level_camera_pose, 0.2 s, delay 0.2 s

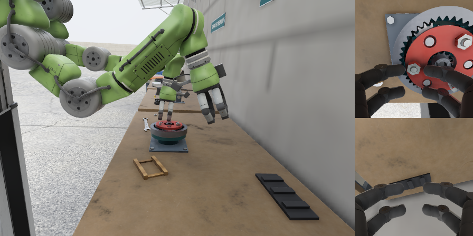R 120 148 561, 42 91 0, 18 -8 98, 25, tips 18 -21 131, 18 21 130, -18 20 131, -18 -20 131. L -44 257 912, -11 99 0, 2 0 -100, 25, tips 18 21 131, 18 -20 130, -18 -20 130, -18 20 130. Base. Camera 346, 1 26 97, 100 -5 0
R530537390542591500518492598025t500500500i500500500m500500500r500500500 L489564478489599500502500400025t500500500i500500500m500500500r500500500 B500500500

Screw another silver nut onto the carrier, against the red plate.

Ri500501500 L491564474494599491581500442025m500500501
